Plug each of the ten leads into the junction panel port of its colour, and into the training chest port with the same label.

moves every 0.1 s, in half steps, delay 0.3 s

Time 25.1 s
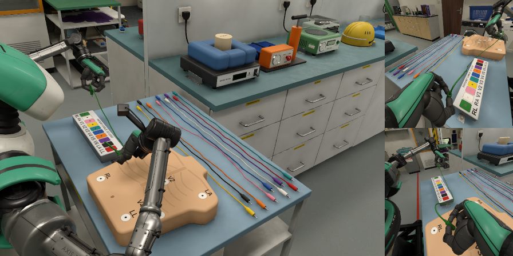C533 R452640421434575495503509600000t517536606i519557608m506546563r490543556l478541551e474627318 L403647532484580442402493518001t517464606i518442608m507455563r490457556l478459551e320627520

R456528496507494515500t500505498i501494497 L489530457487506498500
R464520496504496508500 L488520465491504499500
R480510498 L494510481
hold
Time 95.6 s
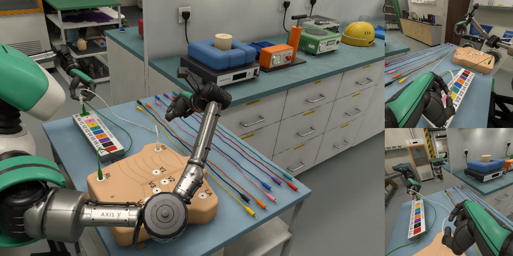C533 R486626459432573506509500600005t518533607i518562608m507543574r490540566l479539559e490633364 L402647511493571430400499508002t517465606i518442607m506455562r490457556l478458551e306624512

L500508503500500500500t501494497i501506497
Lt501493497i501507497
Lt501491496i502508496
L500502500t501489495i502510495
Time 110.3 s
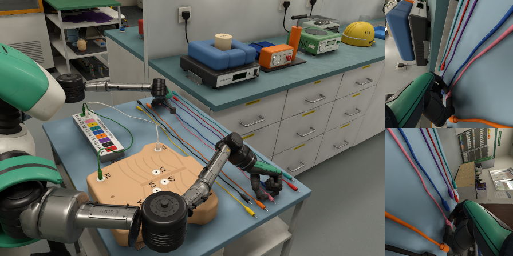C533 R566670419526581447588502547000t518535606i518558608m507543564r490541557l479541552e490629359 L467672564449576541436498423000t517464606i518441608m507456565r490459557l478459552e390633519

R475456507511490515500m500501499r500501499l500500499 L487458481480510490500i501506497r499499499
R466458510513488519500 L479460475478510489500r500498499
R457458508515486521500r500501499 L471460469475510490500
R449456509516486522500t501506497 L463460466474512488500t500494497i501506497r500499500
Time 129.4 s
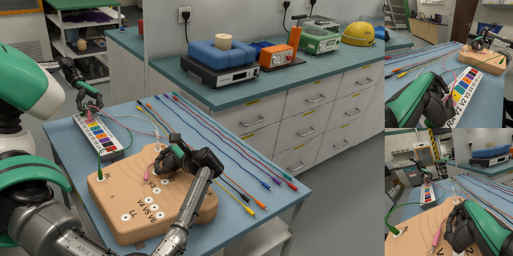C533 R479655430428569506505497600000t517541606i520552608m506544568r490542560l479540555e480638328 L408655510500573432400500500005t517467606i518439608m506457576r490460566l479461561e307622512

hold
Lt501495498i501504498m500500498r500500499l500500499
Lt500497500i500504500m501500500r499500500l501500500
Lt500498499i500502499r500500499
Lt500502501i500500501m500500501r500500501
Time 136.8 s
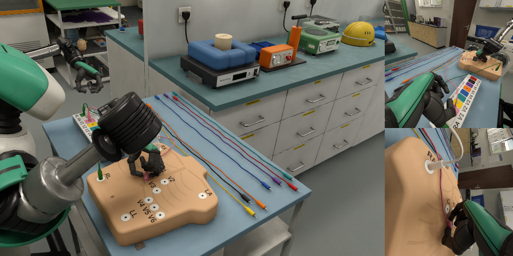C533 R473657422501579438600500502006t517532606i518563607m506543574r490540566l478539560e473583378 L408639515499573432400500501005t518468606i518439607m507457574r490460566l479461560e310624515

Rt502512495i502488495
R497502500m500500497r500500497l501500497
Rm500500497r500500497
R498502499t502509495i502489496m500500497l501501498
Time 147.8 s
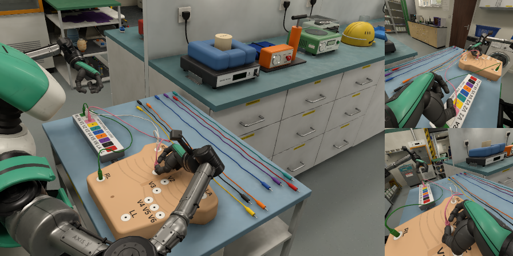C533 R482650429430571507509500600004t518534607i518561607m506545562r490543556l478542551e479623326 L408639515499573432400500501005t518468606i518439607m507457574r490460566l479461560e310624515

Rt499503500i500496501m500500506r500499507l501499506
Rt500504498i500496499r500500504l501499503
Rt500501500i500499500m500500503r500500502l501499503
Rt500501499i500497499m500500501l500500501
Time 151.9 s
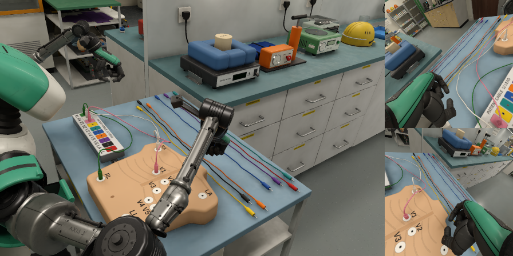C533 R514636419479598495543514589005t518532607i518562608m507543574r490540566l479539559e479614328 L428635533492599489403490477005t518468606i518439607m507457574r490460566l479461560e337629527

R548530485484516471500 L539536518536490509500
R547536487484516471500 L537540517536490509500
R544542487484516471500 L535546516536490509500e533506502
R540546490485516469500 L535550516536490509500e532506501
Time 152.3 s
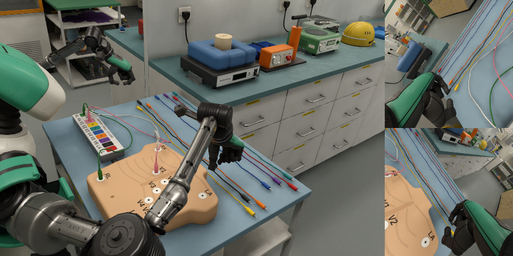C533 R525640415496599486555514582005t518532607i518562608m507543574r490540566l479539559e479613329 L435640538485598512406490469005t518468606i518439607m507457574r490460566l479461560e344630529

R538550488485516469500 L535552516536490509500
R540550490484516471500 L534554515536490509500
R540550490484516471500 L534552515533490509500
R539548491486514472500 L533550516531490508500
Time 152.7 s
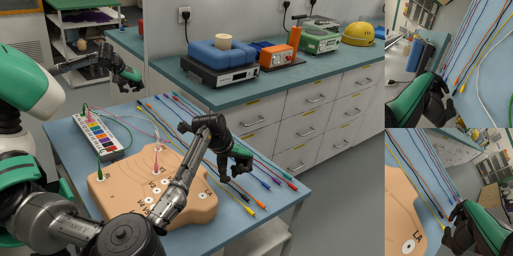C533 R536651411517594472569509572005t518532607i518562608m507543574r490540566l479539559e479614329 L444651543476589538409494458005t518468606i518439607m507457574r490460566l479461560e354633529

R530540492488512479500 L525542513527492507500
R522528494492510484500 L517530510521494505500
R511514495 L509514504512498501500
R501502498498500496500 L502504501504500501500
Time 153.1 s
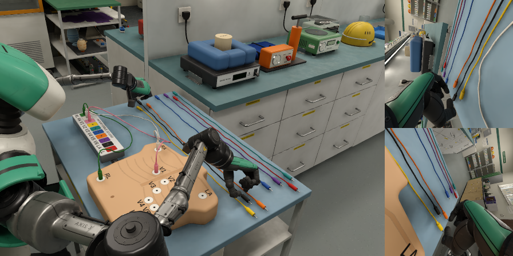C533 R544660409530587461576503564005t518532607i518562608m507543574r490540566l479539559e481616332 L450661547468578554413498451005t518468606i518439607m507457574r490460566l479461560e361636529

hold
hold
R504522495500506500500 L496520505500494500500
R508542493500510500500e504502505 L494540508500488500500
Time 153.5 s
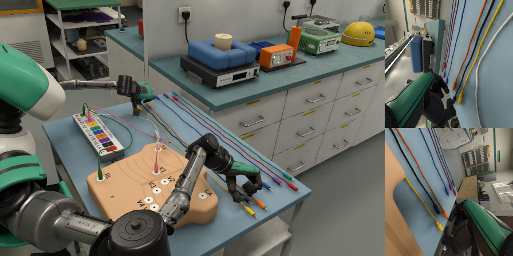C533 R546662408534584457578500562005t518532607i518562608m507543574r490540566l479539559e482616334 L451663548466573559414500450005t518468606i518439607m507457574r490460566l479461560e365638528

R509542491500508500500 L492542511500490500500
R510528490500504500500 L491530513
R508522486 L487524511
R507518488 L490518507
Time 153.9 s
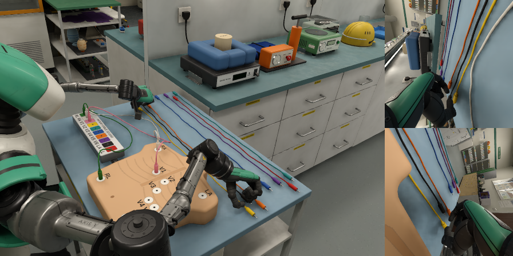C533 R548669407532584455581500558005t518532607i518562608m507543574r490540566l479539559e483617335 L450670550462573557417500445005t518468606i518439607m507457574r490460566l479461560e365640528

R503512492 L495512504
L498506503i499499501
Lt500501501
Rt499502500i500497500 Lt500498501i500502501
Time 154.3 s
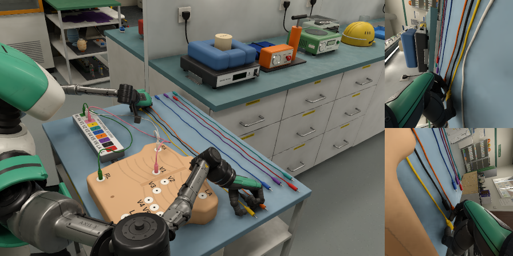C533 R549672405531584455582501558005t518533606i518562608m507543574r490540566l479539559e483618334 L448673551462573557417500445005t517467606i518439607m507457574r490460566l479461560e363641528

Rt500505500i501495500 Lt500496501i500504501
hold
Rt500501500i500498500 Li501505500
Rt500502498i500497498m500500499r500500499l500500499 Lt501499499i500502499
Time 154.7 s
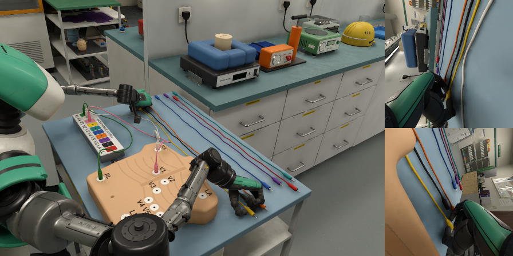C533 R549672405531584455582500558003t517534606i518561607m507543574r490540566l479539559e482619334 L448673551463573557417501445003t517466606i518439607m507457574r490460566l479461560e363641528

Rt501507496i501492496m500500497r500500497l500500497 Lt501494496i501507496m500500497r500499498l500500498
Rt502511494i502489494 Lt502489494i502511494r500500497l501500497
Rm500500497r500500497l501500497 Lt502488494i502512494m500500497r500500497
Rt502512493i502488494m500500497r500500497 Lm500500497r500500497l501499497
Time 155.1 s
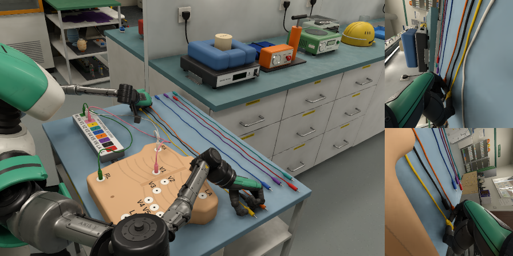C533 R549673405531584455582500558000t517536606i518559607m507543574r490540565l479539559e482619334 L448673552463573557417501445001t517465606i518441607m507457574r490460566l479461560e363641528

Rm500500497r500500497l501501498 Lm500500497r500500497
Rm500500497r500500497l500501498 Lm500500497r500500497l500500498
Rt502512494m500500497r500500497l500500498 Lm500500497r500500497l500500498
Rm500500497l500500498
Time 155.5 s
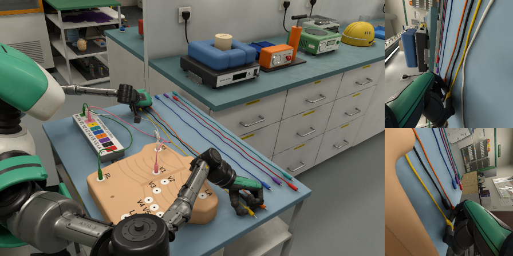C533 R549673405531584455582500558000t517536606i518559607m507543570r490540561l479539555e482619334 L448673552463573557417501445001t517464606i518442607m507456570r490460562l479460556e363641528

R499500502 L498502499t502488493m500500497r499499498l500499498
R495480504502500501500m500500497r500501498l500501498 L500482493497500500500
R490458507500500503500 L502460487496500499500e506480502
R486440509502498504500t501508495i502492496m500501498l500501499 L505440484496500499500t502489494i502511494m500499498r500499499l500499499
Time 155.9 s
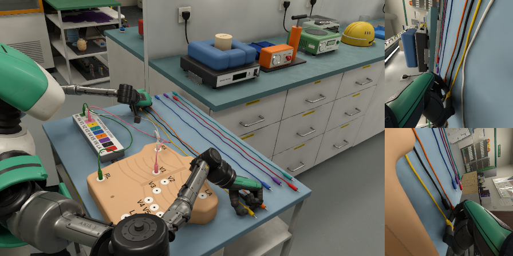C533 R549672405531584455582500558000t517536606i518559607m507544566r490540558l479540553e482619334 L448673552462573557417501445001t517464606i518442607m507456566r491460559l479460553e363641528

R485436507502496504500t500505497i501495498r499502499l500501499 L504434481494502498500t501493497i501507497r500499498
R488432506504496505500m500501499 L508430476492502497500t501494497i501506497l500499499
R491426506504496508500 L510424473491502499500r500499499
R490418503504496508500r500501500e493470502 L513416472490504497500r500498499
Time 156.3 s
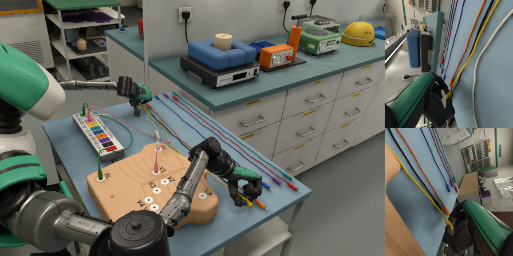C533 R547663406530585457581501558001t518536606i519558607m507544563r490541556l478541551e482617333 L449664549463575555417499445001t517465606i518442607m507456564r490459557l478459552e364638528

R489414502506494509500 L512412469488504496500
R484414498506494512500 L507412463486504495500e526462494
R479418495507492515500 L500416456484506495500
R472428487510490517500 L485426447479506495500e504462498
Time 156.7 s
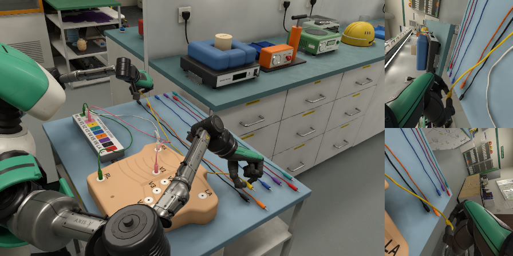C533 R544645407526588461579504562001t517536606i518558608m507545562r490543556l478542550e480611333 L452645542466580549415497447001t517465606i518442608m507455563r490457555l478458551e370631527

R465440480512488521500 L470438439476508492500e482454501
R457452474513488522500i501494497 L457450434474508491500e460448503
R451462472513488522500t501507496i501493496 L449462431471508492500t501492496i501507496e448454504
R450474471512486524500t501505497i501494497 L444474431469508492500t502491495i502509495e442472505
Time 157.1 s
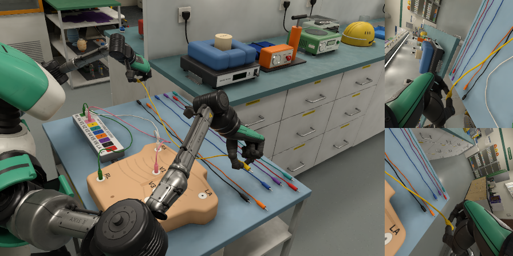C533 R538629405517594469573509568001t517536606i518558608m507545562r490543556l478542550e478608331 L450630530472588539412493452001t517465606i518442608m507455563r490457555l478458551e371622527

R451480472514486525500t501507496i501493496 L444480434467510491500t502489494i502510495e448490504
R453488480514486525500t501508496i502492496 L448488442467510491500t502488493i502511494e449506505
R457496488513486527500t501510495i502491495 L453494453467508491500t502487492i502512493e450512503
R460504498514486528500t501511494i502490494 L459502465466508492500
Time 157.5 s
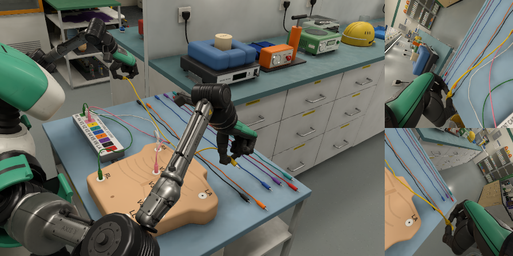C533 R528624400505598479565513575001t518535606i518558608m507545562r490543556l478542550e476609326 L440623517480595523409491459001t517465606i519442608m507455563r490457555l478458551e362616528

R464508506516486526500t501512493i502489493 L463506476468510494500
R465516514514486525500t501508496i501492496 L467512484469510492500
R469520519514486525500t500504498i500495497 L473514490469510492500
R470524525516486526500t501504498 L475518497467510491500
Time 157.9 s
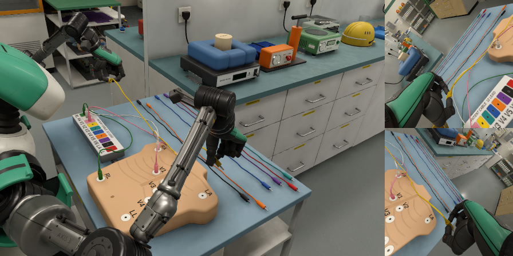C533 R518623399488599489554516583001t518536606i519558607m507545562r490543556l478542550e474612322 L430623506487599501406488468001t517465606i518442608m507455563r490457555l478458551e351618528

R472528529516486526500 L480520500467510491500t501489494i502510494
R472530532514486525500 L480522503470510490500t501490495i502509495
R472532534514486525500t500506497 L482522507470510490500t501494497i501506497m500499499
R474532536514486525500t500505498 L481524509469508492500
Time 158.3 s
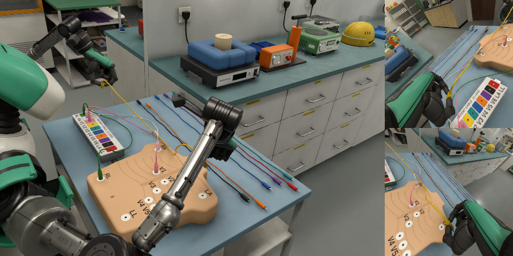C533 R510629405468595498540515591001t518535606i518558607m507545562r490543556l478542550e474616321 L424626503493597476403488479001t517465606i519442608m507455563r490457555l478458551e335624527

R474532536514486525500t500506497 L482524507469508492500i500505497
R474532533516488526500t501505498 L479524505470510490500
R472530529516488526500 L477524501470510490500
R468528524514486525500t500506497i501494497 L467522491471508492500
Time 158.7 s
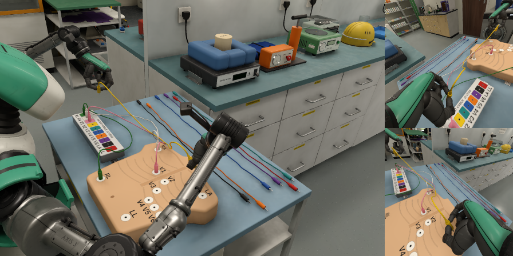C533 R504635411453588503528512595001t518535606i518558607m507545562r490543556l478542550e475617322 L421631504497590457401491487002t517465606i518442608m507454562r490457555l478458551e326626524

R464528518513486522500t500505498i501495498 L457524481473508493500
R463528510511490518500 L460542481476508492500e450494463
R462528504508492516500e495506489 L473560486482506494500i501506497
R465526504506494512500t500506497i501494497e493506490 L489568495488504496500
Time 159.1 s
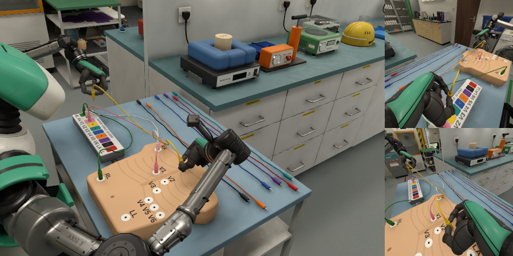C533 R496642418435576506515505599001t518535606i518558607m507545562r490543556l478542550e477621324 L414636501499577437400496496002t517465606i518442607m507454562r490457555l478458551e311624515

R468520504506496509500 L499568502490504497500
R469520502504498505500 L505560506
R472516502502498504500 L510546507496502499500t501492496i501507497
R482508501 L506524505t501491495i501508496m500501501
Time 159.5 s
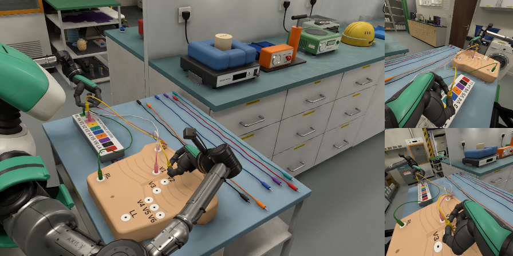C533 R488647419428569507510501599001t517535606i519558608m507545562r490543556l478542550e476623322 L410649499500570428400500500002t517465606i518442607m507454562r490457555l478458551e306624511

R492504501500500500500 L502508501t501490494i502510495
Lt501488494i502511494
Lt502487493i503512493
Lt502486492
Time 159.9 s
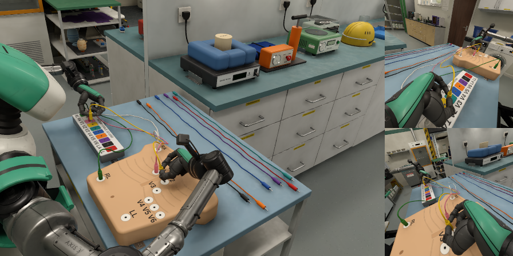C533 R484649420427568507509500600001t517535606i518558608m507545562r490543556l478542550e475624321 L412656500499568427400500502002t517465606i518442608m507455562r490457555l478458551e308625513

R503500500500500503500 L500502503500498497500i500512493
R503502500502500507500 L499504504i494510494
R503504500504498508500 L499506504499500494500
R503504500502498507500 L498508503
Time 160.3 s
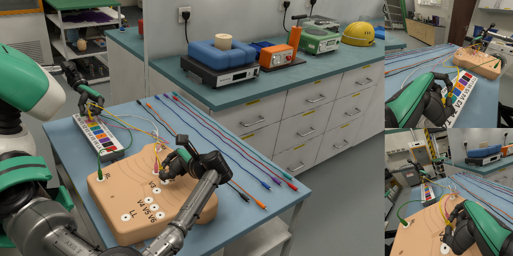C533 R484649420427568507510500600001t517535606i518558608m507545562r490543556l478542550e475624321 L412656500500568427400501501000t515462605i527445607m507455563r490457555l478458551e308625513

R502506501501500506500 L499510502498500496500t504487493i503514491
R500508500502500504500 L499510502
hold
hold
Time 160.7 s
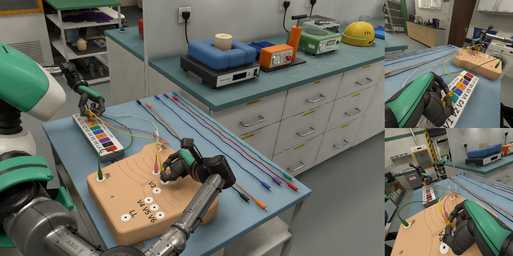C533 R484650420423564507509499600001t517535606i518558608m507545562r490543556l478542550e476625321 L412657501501568427400503501000t516463606i518442609m507455562r490457555l478458551e307625512

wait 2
L499502494497500500500
R497500500 L500502493493498502500
L499502492491498506500
L499502492491498506500
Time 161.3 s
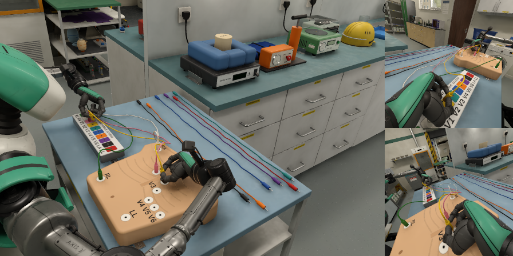C533 R484651420423563508509498600001t517535606i518558608m507545562r490543556l478542550e476625321 L412658501502568426400504501000t516463605i518442608m507455562r490457555l478458551e307625512

L499502492491498506500
L498502493492498504500
L498502493492498504500
L498502493491498506500
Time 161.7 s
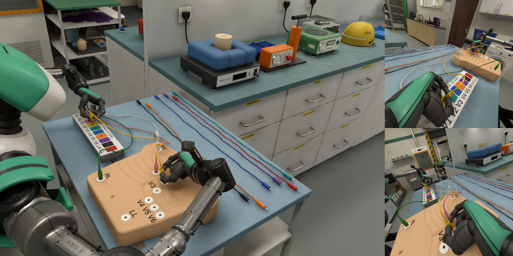C533 R484651420423563508509498600001t517535606i518558608m507545562r490543556l478542550e476625321 L412658500501564423400501500000t516463605i518442608m507455562r490457555l478458551e308625513

L499502492491498506500
L498502493492498504500
L498504496
L498504499497500500500
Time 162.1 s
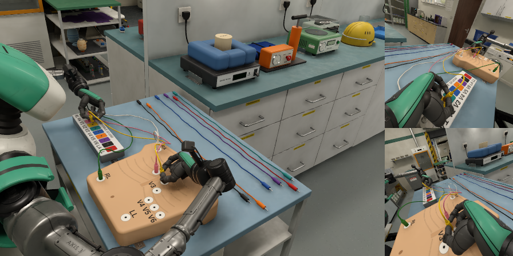C533 R484651420423563508509498600001t517535606i518558608m507545562r490543556l478542550e476625321 L412658499499560420400497499000t516463605i518442608m507455562r490457555l478458551e308625513

L498504499
L498506499
R500500500
R500502500 L497504500
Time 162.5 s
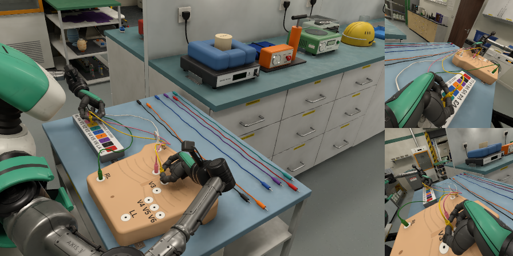C533 R484651420423563508509498600001t517535606i518558608m507545562r490543556l478542550e476625321 L412658498499557418400495498000t516463605i518442608m507455562r490457555l478458551e309625513

R500504500 L499504502500500500500
hold
R500502500 L499502502503500500500
R500502500 L499502502504500501500
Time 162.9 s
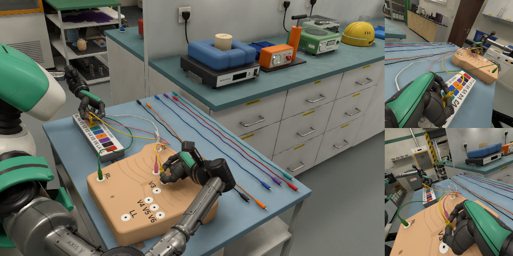C533 R484652420423563508509498600001t517535606i518558608m507545562r490543556l478542550e476625321 L412659498498557418400495499000t516463605i518442608m507455562r490457555l478458551e309625513

L498502503506498499500
R502500501 L498502503506498499500
R502500501500500497500 L498500506507500500500
R503500500 L498500506507500500500
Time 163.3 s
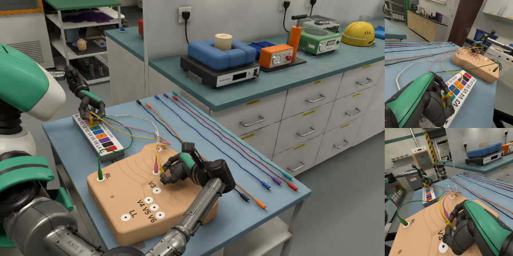C533 R484652420423563508509498600001t517535606i518558608m507545562r490543556l478542550e476626321 L412659498498559419400495499000t516463606i518442608m507455562r490457555l478458551e309625514

R504500501500500497500 L498502506507498500500
R506502499499500494500 L498502506508498499500
L500500507508500499500
R503502500500500497500t501506498i501493496 L499500509507500500500
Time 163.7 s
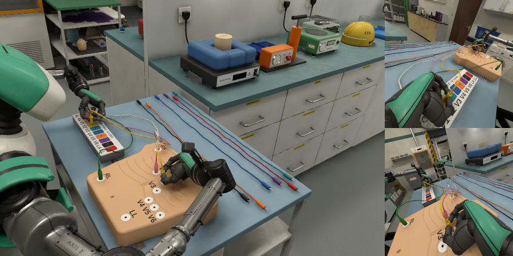C533 R485652420423564508509498600001t517535606i518558608m507545562r490543556l478542550e476626321 L412659499498563422400495498000t517464606i518442608m507455563r490457555l478458551e308625513

R502500501500500497500
R502500501t501508497i502492495
Rt500507497i501493496
Rt500506497i501494496
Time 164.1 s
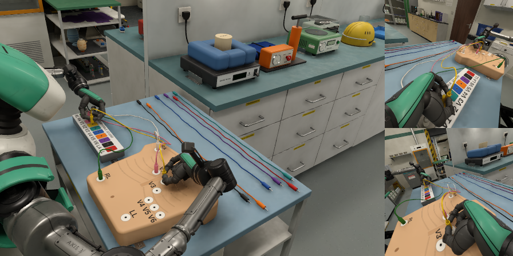C533 R486653419425566508509498600001t518535606i518558608m507545562r490543556l478542550e476625322 L412659500498567426400495498000t517464606i518442609m507455563r490457555l478458551e308625513

Rt500507497i501493496 Lt502484491i503516490
Rt500508496i502492495 L498502503t503481489i504518488
Ri502491495 Li504519487
R500502500t500509496
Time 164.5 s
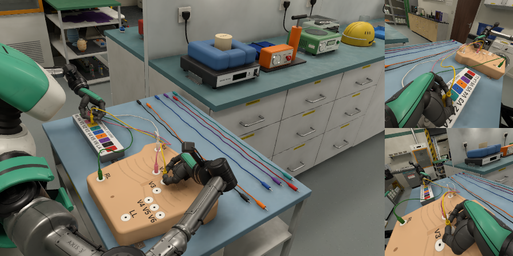C533 R486653419426566508509498600001t518535607i518558608m507545562r490543556l478542550e476625322 L412659500498567426400495498000t517464606i518442609m507455563r490457555l478458551e308625513

L498502503
R499502502t500510495 L498504503
Rt501512494i502489493
R499504502t501513493i502487492
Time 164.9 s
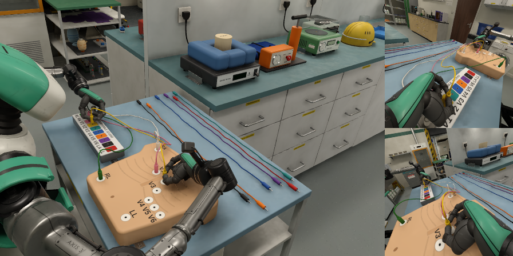C533 R486653419426566508509498600001t518535607i519558608m507545562r490543556l478542550e476625322 L412660500498567426400495498000t517463606i518442609m507455563r490457555l478458551e308625513

Rt501515492i502485491 L498504503
Rt502517490i501484489
Rt502519488i502483488 L498506503
R499504502 L498506503
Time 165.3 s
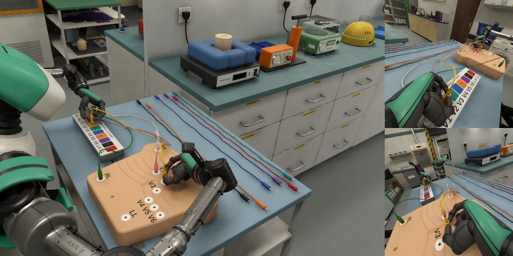C533 R486653419426566508509498600001t518535607i521557607m507545562r490543556l478542550e476625322 L412660500498567426400495498000t517463606i518442609m507455563r490457555l478458551e308625513

R499506502 L498506503
L498508503
R499508502
hold
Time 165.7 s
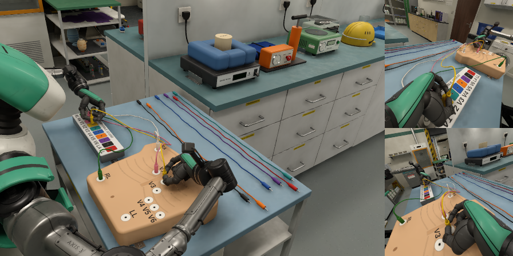C533 R486653419426567508509498600001t518535607i519557607m507545562r490543556l478542550e476625322 L412660500498567426400495498000t517463606i518442609m507455562r490457555l478458551e308625513

R499508502
hold
hold
R499500502 L499500502500500500500
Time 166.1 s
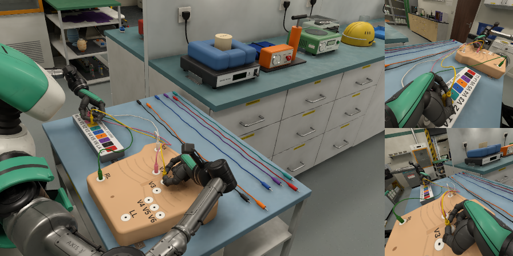C533 R486654419426567508509498600001t518535607i519557607m507545562r490543556l478542550e476626322 L412661500498567426400495498000t517463606i518442609m507455562r490457555l478458551e308625513

hold
hold
hold
L500500500500500500500
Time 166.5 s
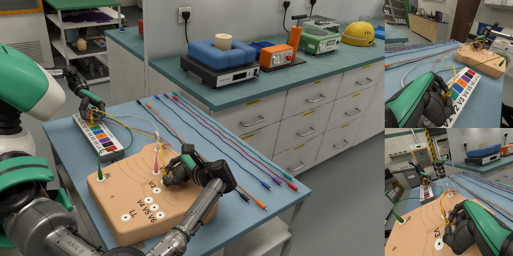C533 R486654419426567508509498600001t518535607i519557607m507545562r490543556l478542550e476626322 L412661500498568426400495498000t516463606i518442609m507455563r490457555l478458551e308625513

hold
hold
R500500500
hold
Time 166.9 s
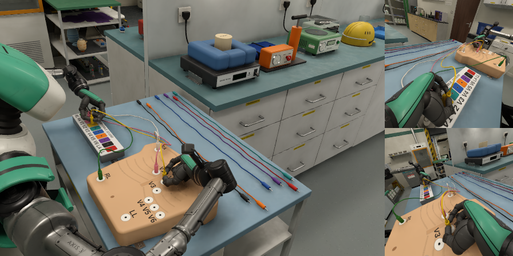C533 R486654419426567507509498600001t518535607i519557607m507545562r490543556l478542550e476626322 L412661500498568426400495499000t516463606i518442609m507455563r490457555l478458551e308625513

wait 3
Rt502516490i502486491
Rt501506497i501494497 Lt503485492i503515490m500501502r500501502l501501501
Rt500499500i500501500 Lt502494497i502506496m499502507r500501503l501502505
Lt501502500i500498499m499500508r500501506
